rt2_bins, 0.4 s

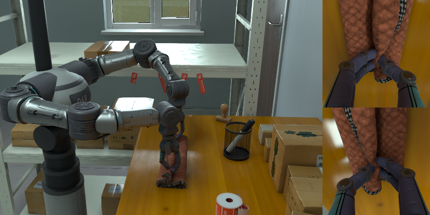R 452 -69 42, 7 2 -100, 97 23 7, 0, tips 0 -6 97, 8 5 97, -8 6 97. L 394 144 41, -2 0 -100, -97 -23 2, 0, tips 0 6 97, 8 -4 98, -8 -4 97. Camera 747 -914 589, -33 87 -37, 93 36 0

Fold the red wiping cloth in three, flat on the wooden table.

0 139 131 122 129 120 128 251 128 111 133 128 143 132 128 142 131 139 130 122 128 128 128 255 128 145 133 128 113 132 128 113 132
